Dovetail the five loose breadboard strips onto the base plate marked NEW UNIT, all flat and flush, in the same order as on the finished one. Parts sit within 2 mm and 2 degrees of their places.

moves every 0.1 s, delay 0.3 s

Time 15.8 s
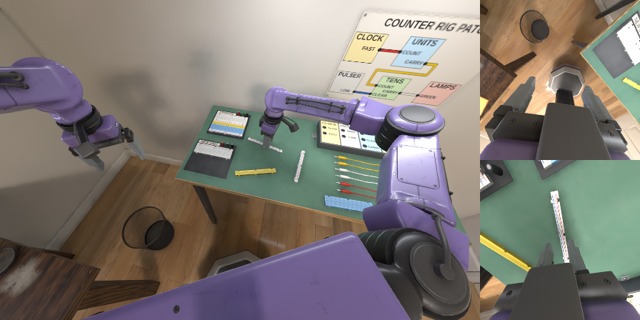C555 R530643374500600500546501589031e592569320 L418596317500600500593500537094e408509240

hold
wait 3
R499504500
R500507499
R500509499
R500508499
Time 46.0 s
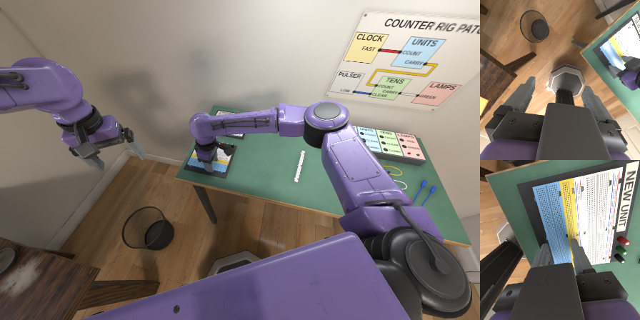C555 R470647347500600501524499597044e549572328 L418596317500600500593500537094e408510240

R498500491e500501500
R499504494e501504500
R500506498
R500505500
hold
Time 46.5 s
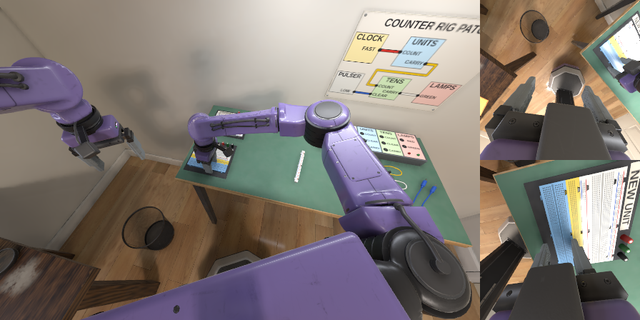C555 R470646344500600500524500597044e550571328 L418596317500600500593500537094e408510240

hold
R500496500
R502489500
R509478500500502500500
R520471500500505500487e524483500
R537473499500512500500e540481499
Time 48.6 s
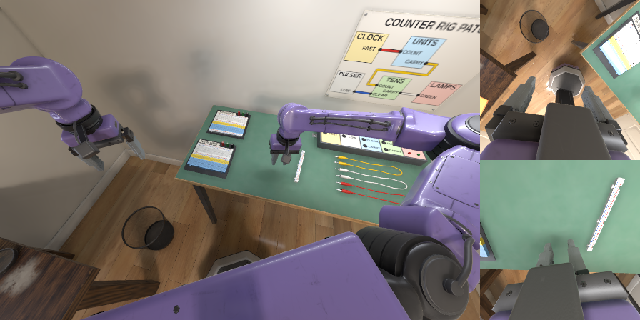C555 R539636344499600501600501494031e609562306 L418596317500600500593500537094e408510240

R528524500
R516520500
R507512500
hold
hold
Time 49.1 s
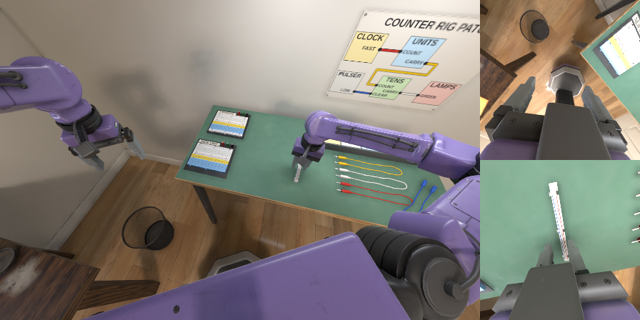C555 R558643344499600500593500464031e621569291 L418596317500600500593500537094e408510240

hold
hold
R500500500
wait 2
R500503499
R500506499
R500508499
R500508500
hold
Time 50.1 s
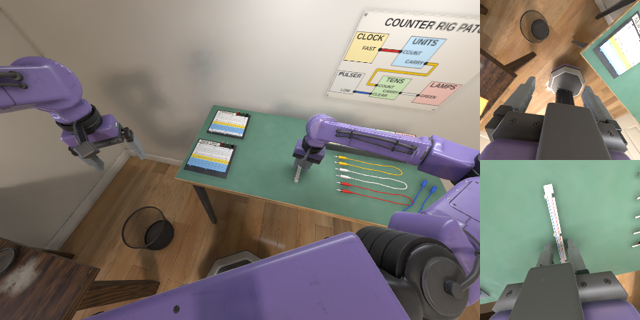C555 R559645344500600500593500463031e621570291 L418596317500600500593500537094e408510240

R500503500
hold
hold
R500500500500500500469
hold
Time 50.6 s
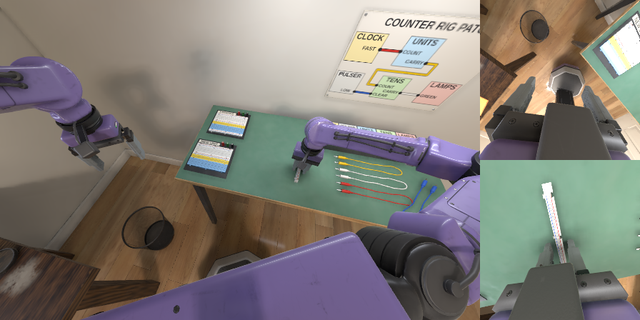C555 R559648343500600500593500463031e621570291 L418596317500600500593500537094e408510240

hold
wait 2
R500498500
R500495500
R500491500
R500489499
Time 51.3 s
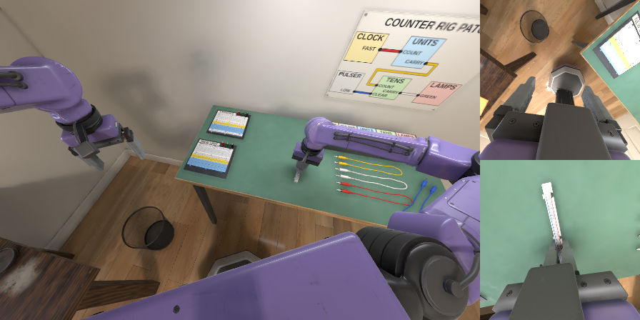C555 R559648343500600500593500463012e621570291 L418596317500600500593500537094e408510240

R500491499
hold
R500498500
hold
hold
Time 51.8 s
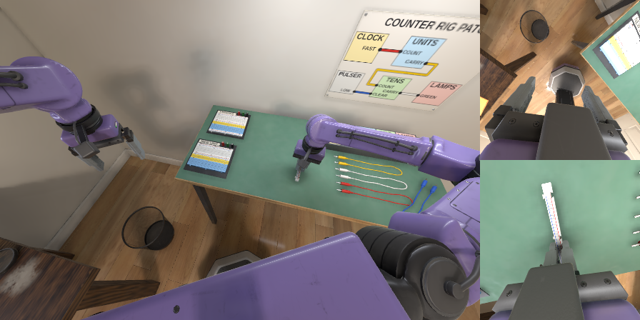C555 R559645343500600500593500463012e621570291 L418596317500600500593500537094e408510240

R500494500
R498488500
R488479500
R476476499500499500500
R459479498500493500500e484485526
R446486497500485500500
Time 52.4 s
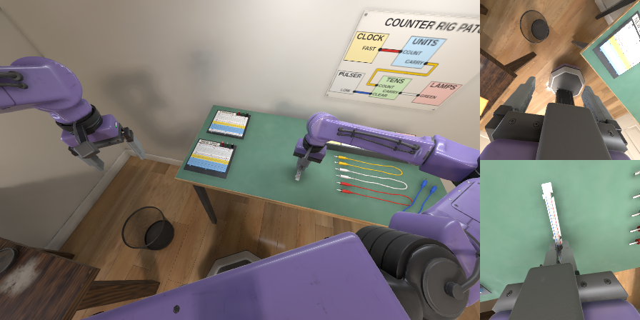C555 R558642343500600500593500463012e621570290 L418596317500600500593500537094e408510240

R437493497500473500500
R433497497500464500500
R432499497500457500500e454487544
R432500497500454501500
R432500496500452501500
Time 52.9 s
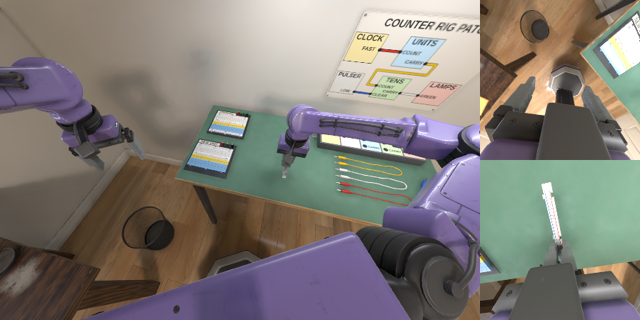C555 R540636342501600500598499482012e614564301 L418596317500600500593500537094e408510240

R433500497500452501500
R433500497500452501500e444503530
R433500497500452501500e444507526
R432500497500452501500e443511522
R432500497500453501500e441512518
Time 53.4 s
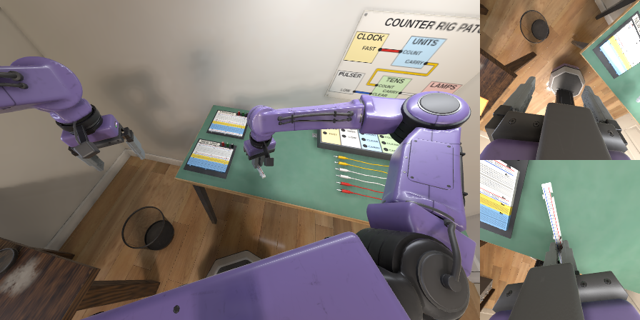C555 R512636341501600500589499546012e592559318 L418596317500600500593500537094e408510240

R433502497500457501500e441512513
R436504497501463501500e442514509
R443508498501474501500e447515505
R453512499501484501500
R468514499
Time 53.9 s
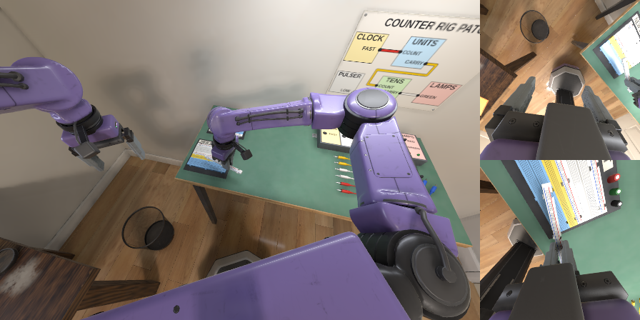C555 R484636339501600499542500591012e568563327 L418596317500600500593500537094e408509240

R481514500
R492510501
R497505501500499500500
hold
hold
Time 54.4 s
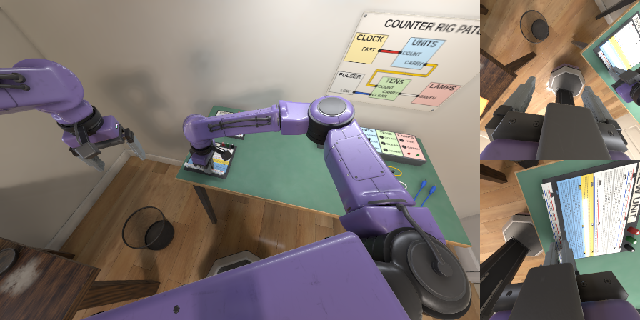C555 R469642338500600500524500597012e550569328 L418597317500600500593500537094e408510240

hold
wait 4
R501502502
R502505503
R502507504
R502507505
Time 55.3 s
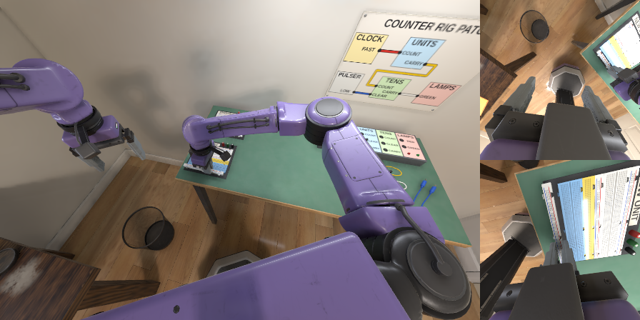C555 R468642338500600500524500597012e549569328 L418597317500600500593500537094e408510240

R501507504
R501507503
hold
R501502502
R501501502
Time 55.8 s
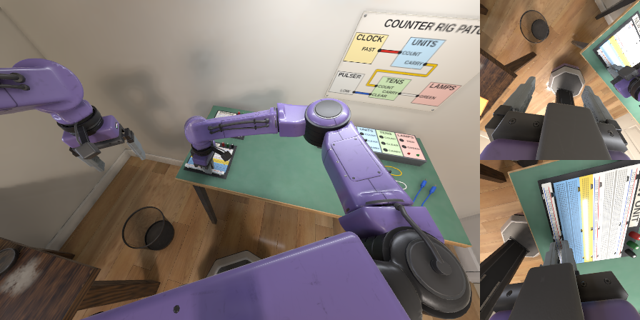C555 R469645340500600500524500597012e549571328 L418597317500600500593500537094e408510240

hold
R501501501
R500502501
R500503501
R500504501
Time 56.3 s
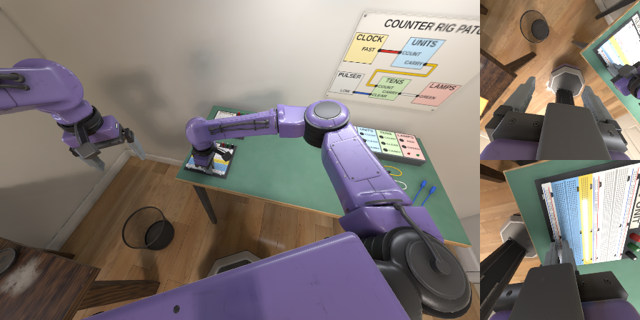C555 R469646341500600500523500597012e549571328 L418597317500600500593500537094e408510240

hold
hold
hold
R501501501500500500510
R501501501500500500507
hold
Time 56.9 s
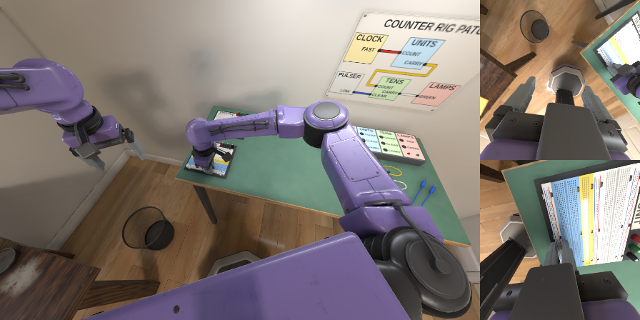C555 R469647341500600500523500597012e549572328 L418597317500600500593500537094e408510240

hold
R500500499
R499496498e501502500
R499495495e501500500
R498496491
R498500491
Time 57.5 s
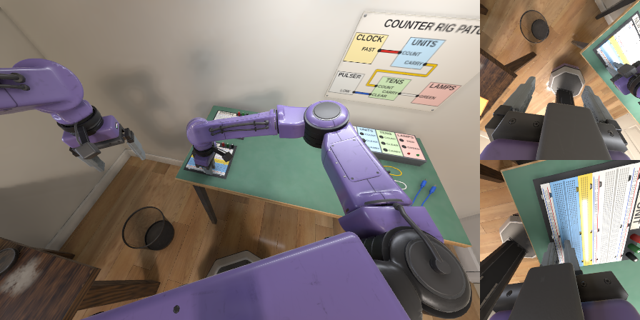C555 R469647341500600500523500597019e549572328 L418597317500600500593500537094e408510240

R498505494
R499506498
R500505500
hold
hold
